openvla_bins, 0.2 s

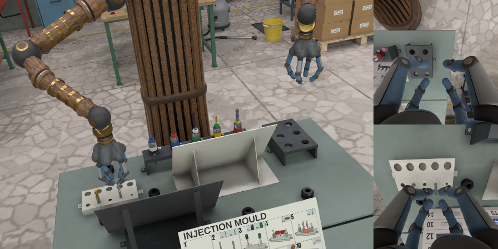R -282 213 1478, 10 84 53, 83 22 -51, 27, tips 0 -23 179, 23 0 179, 0 24 179, -23 0 179. L 524 -215 1677, 10 85 52, 52 -49 69, 58, tips 0 39 179, 39 0 179, 0 -38 179, -39 0 178. Base. Camera 1884, -10 -84 -53

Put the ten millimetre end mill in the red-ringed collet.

130 144 138 129 136 133 19 128 132 126 121 128 124 128 122 124 134 128 124 128 128 128 128 128 128 75 128 128 128 128 128 128 128 128 128 128 128 128 128 128 128
